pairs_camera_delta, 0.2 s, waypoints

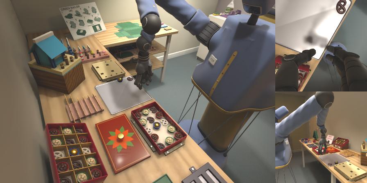R 34 -45 969, 1 73 69, 58 -56 59, 32, tips 0 -28 176, 15 27 178, -15 26 178. Base. Camera 674, 5 -76 -65

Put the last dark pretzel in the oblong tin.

position x=-33 y=-38 z=+44 rotation rx=-0.7 ry=-3.0 rz=-0.4 grip=+1 thumb thumb_x=+0 thumb_y=+0 thumb_z=+0 index index_x=+0 index_y=+0 index_z=+0 middle middle_x=+0 middle_y=+0 middle_z=+0 | base forward=+0 left=+0 turn_left=+0.0
